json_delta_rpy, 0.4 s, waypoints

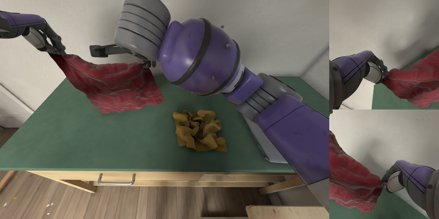R 535 62 396, 34 2 -94, 94 9 34, 0, tips 13 50 121, 22 57 125, 4 54 124, -12 50 121. L 538 322 436, 34 0 -94, -94 0 -34, 0, tips 15 -53 119, 24 -53 124, 5 -58 125, -13 -53 122. Base. Head 0 49. Camera 164 0 605, 66 0 -75, 0 -100 0

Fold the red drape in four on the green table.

{"right": {"position": {"x": -1.9, "y": 0.2, "z": 2.3}, "rotation": {"roll": 0.0, "pitch": 0.0, "yaw": 0.5}, "thumb": {"thumb_x": 5.5, "thumb_y": 19.8, "thumb_z": -10.6}, "index": {"index_x": -2.0, "index_y": -18.3, "index_z": -8.2}, "middle": {"middle_x": 0.0, "middle_y": -5.4, "middle_z": -2.9}, "ring": {"ring_x": 0.0, "ring_y": 0.4, "ring_z": 0.0}}, "left": {"position": {"x": -1.3, "y": -0.3, "z": 4.1}, "thumb": {"thumb_x": 3.7, "thumb_y": -14.3, "thumb_z": -8.0}, "index": {"index_x": -3.6, "index_y": 12.6, "index_z": -5.3}, "middle": {"middle_x": 0.5, "middle_y": 8.5, "middle_z": -3.9}}}
